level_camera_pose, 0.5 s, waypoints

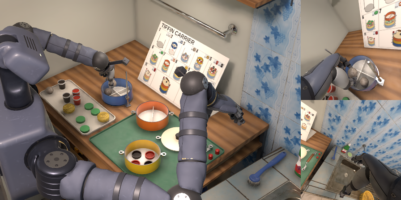R 193 940 1049, 0 100 0, 88 0 47, 96, tips 15 -12 123, 21 106 124, 4 106 125, -13 107 122, -28 104 102. L -181 1232 1654, 8 100 3, -1 3 -100, 16, tips 15 -25 124, 15 -68 125, 7 -45 62, -10 -42 56, -22 -41 51. Base. Camera 1332, -1 63 78, 100 1 0
R548735512500600500588500547096t500500500i500500500m500500500r500500500l500500500 L455808664508600503499503400016t500500500i500500500m500500500r500500500l500500500 B500500500

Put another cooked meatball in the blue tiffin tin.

L469821666509600502488503401001t501490498i501509498l501501500
